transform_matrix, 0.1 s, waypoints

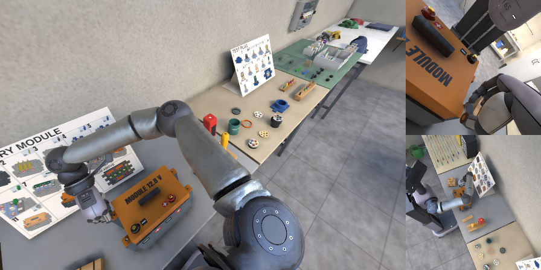R 404 19 131, -1 0 -100, -97 26 1, 0, tips 15 28 90, 16 44 91, 6 37 54, -8 36 48. Base. Head -48 49. Camera 103 -60 644, 44 -49 -75, -75 -66 0
matrix: -0.261 -0.965 -0.006 0.404 -0.965 0.261 0.000 0.019 0.002 0.006 -1.000 0.131; gripper: 0.000; thumb: 0.015 0.028 0.090; index: 0.016 0.044 0.091; middle: 0.006 0.037 0.054; ring: -0.008 0.036 0.048
base: 0.000 0.000 0.000
head: -0.844 0.847

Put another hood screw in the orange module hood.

matrix: -0.261 -0.965 0.031 0.404 -0.965 0.260 -0.043 0.019 0.034 -0.041 -0.999 0.121; thumb: 0.015 0.031 0.089; index: 0.016 0.041 0.089; ring: -0.008 0.035 0.049
head: -0.842 0.845
